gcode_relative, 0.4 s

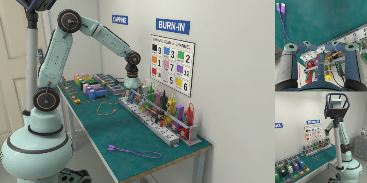R 390 -80 179, 0 0 -100, 87 50 0, 23, tips 0 -20 133, 17 10 133, -17 10 133. Base. Camera -134 -1077 683, 45 81 -37, 87 -49 -1

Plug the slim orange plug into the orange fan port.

G91 G1 X0.0 Y0.0 Z0.0 A0.0 B0.0 C0.0 S23.9
M100 (base) 0.0 18.1 0.0
